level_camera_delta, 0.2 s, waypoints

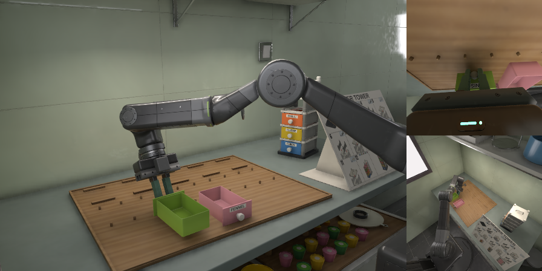R -105 366 777, 26 89 -37, 82 0 57, 17. Base. Camera 410, -1 24 97, 100 3 0

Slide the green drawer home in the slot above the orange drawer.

R510461512499512500484 B500500500
